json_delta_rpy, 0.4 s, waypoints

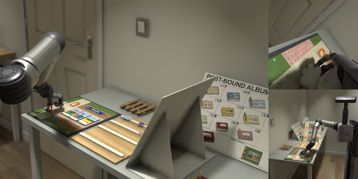R 548 29 819, 4 0 -100, 97 -25 4, 36, tips 14 6 94, 13 73 95, 6 36 62, -8 34 55. Base. Camera -723 -888 1509, 87 35 -35, 38 -92 3

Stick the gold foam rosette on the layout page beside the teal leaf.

{"arm": {"position": {"x": 15.3, "y": -7.9, "z": 11.9}, "rotation": {"roll": 11.8, "pitch": -3.6, "yaw": -6.6}, "grip": 0.56, "thumb": {"thumb_x": -3.5, "thumb_y": -6.8, "thumb_z": 6.4}, "index": {"index_x": -0.1, "index_y": 5.2, "index_z": 6.6}, "middle": {"middle_x": 0.0, "middle_y": 0.0, "middle_z": 0.1}, "ring": {"ring_x": -0.1, "ring_y": 0.2, "ring_z": -0.7}}, "base": {"forward": 0.0, "left": 0.1, "turn_left": 0.0}}
